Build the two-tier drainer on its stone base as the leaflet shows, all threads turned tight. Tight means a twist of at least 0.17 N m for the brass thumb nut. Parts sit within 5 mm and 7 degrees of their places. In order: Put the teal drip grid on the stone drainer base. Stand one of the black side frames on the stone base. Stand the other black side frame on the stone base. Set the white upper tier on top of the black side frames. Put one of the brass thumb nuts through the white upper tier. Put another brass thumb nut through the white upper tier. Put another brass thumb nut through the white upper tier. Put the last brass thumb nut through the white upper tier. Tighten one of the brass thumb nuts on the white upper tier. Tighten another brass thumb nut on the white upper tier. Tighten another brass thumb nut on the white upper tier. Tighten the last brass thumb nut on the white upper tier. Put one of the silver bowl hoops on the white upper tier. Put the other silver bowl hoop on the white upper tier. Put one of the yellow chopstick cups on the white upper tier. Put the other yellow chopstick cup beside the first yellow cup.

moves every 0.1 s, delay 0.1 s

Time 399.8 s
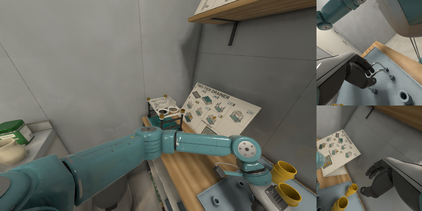C529 R598548285516594530552466578036t515521624i524572625m506572626e622524193 L572604269508598481461520590012t515467624i524440626m507439625e492568314 E534529

Lt500496500i500506500m500505500
Lt500496500i500506500m500505500
Lt500496500i500506500m500505500
Lt500501500i500501499m500505500
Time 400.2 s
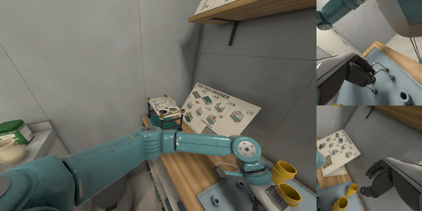C529 R598548285516594530552466578036t515521624i524572625m506572626e622524193 L572603269508598481461520590003t515464625i524446626m507445625e492568314 E534529

Lt501496498i499503498m500501499
Lt501493497i499503498
Lt501492498
Lm499502499
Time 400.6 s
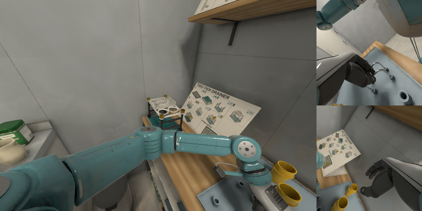C529 R598548285516594530552466578036t515521624i524572625m506572626e622524193 L572604269508598481461520590002t515463624i524447625m507446625e492568314 E534529

hold
Li499504499
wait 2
L500498500
L500495500
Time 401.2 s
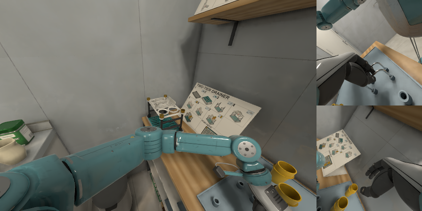C529 R598548285516594530552466578036t515521624i524572625m506572626e622524193 L572604269508598481461520590001t515463624i524447626m506446625e492568314 E534529

L500487501499499500500
L498478503499497500500
L493469513500490500500
L488463525500481500500
